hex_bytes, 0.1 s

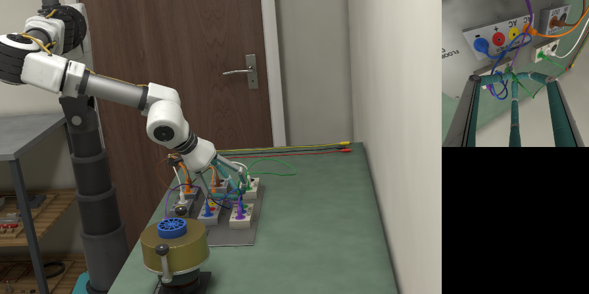R -19 591 1420, 51 79 35, 61 -62 50, 11, tips 0 -15 199, 10 3 198, -9 4 198. Base. Camera 664, -3 31 95, 99 11 0

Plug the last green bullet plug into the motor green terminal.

7FE8277CD800800800FFF800800800800800800800800800800800800
